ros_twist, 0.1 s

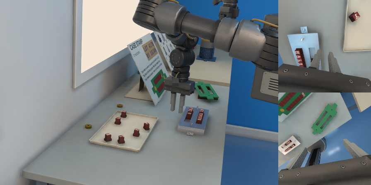R 466 -342 332, 0 0 -100, 0 -100 0, 110. L 429 116 70, 0 0 -100, 100 10 0, 23. Camera -222 1287 561, 55 -77 -31, -80 -60 7

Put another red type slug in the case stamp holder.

right_twist: {linear: {x: 0.000, y: 0.000, z: 0.000}, angular: {x: 0.00, y: 0.00, z: 0.00}}
right_gripper: {position: 0.110}
left_twist: {linear: {x: 0.097, y: 0.241, z: -0.011}, angular: {x: -0.01, y: 0.00, z: -1.16}}
left_gripper: {position: 0.023}
